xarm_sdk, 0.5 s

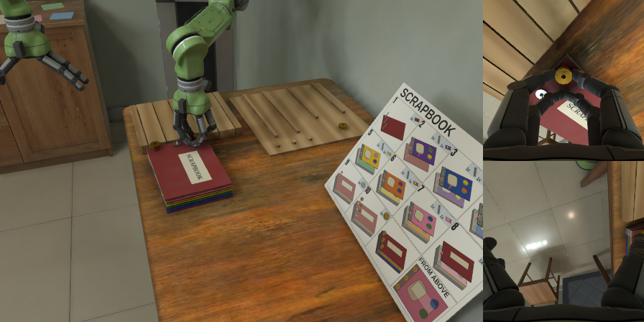R 548 -300 198, 0 0 -100, -7 100 0, 126, tips 18 -100 127, 18 103 129, -18 101 129, -18 -103 128. L 541 67 57, 0 0 -100, 40 91 0, 18, tips 20 17 146, 18 -17 146, -18 -4 144, -18 6 143. Base. Camera 1448 226 654, -81 -3 -59, -4 100 0
right.set_servo_cartesian([548.5, -299.6, 197.6, -179.9, 0.2, -175.7])
right.set_gripper_position(850)
right.move_thumb(18.5, -99.8, 127.5)
right.move_index(18.4, 102.8, 128.8)
right.move_middle(-18.4, 101.2, 129.3)
right.move_ring(-18.4, -102.5, 128.4)
left.set_servo_cartesian([541.2, 67.0, 56.6, 180.0, -0.1, 156.2])
left.set_gripper_position(120)
left.move_thumb(19.5, 16.5, 145.8)
left.move_index(18.4, -17.3, 145.7)
left.move_middle(-18.4, -3.9, 143.5)
left.move_ring(-18.4, 6.3, 143.4)
base.move(0.0, 0.0, 0.0)

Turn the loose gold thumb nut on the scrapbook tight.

right.set_servo_cartesian([548.8, -299.7, 197.4, -179.9, 0.2, -175.7])
right.move_thumb(18.5, -100.6, 126.7)
right.move_middle(-18.4, 101.9, 128.8)
left.set_servo_cartesian([540.7, 65.7, 56.9, 180.3, 0.0, 151.9])
left.set_gripper_position(19)
left.move_thumb(18.4, -3.5, 136.8)
left.move_index(21.4, 10.7, 132.6)
left.move_middle(-18.4, 16.9, 131.4)
left.move_ring(-18.4, -13.6, 132.2)
base.move(-0.1, 0.0, 0.0)
